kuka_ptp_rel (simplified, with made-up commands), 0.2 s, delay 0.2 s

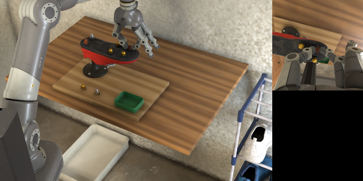R joints 3 37 -31 70 -9 92 40, 658 -233 188, 0 0 -100, -17 -99 0, 10, tips 0 -18 175, 30 103 173, 0 15 177, -30 98 175. Torso joints 683. Camera -824 -575 1211, 75 16 -64, 19 -98 -3

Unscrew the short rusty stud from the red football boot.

PTP_REL {A1 2.59, A2 -0.54, A3 4.40, A4 -0.16, A5 -2.44, A6 -0.27, A7 -17.75}
GRIP(0.0)
SET_thumb({thumb_x 0.0, thumb_y -17.7, thumb_z 8.6})
SET_index({index_x 0.0, index_y -4.9, index_z 3.1})
SET_middle({middle_x 0.0, middle_y 26.9, middle_z 15.5})
SET_ring({ring_x 0.0, ring_y 1.3, ring_z -0.5})
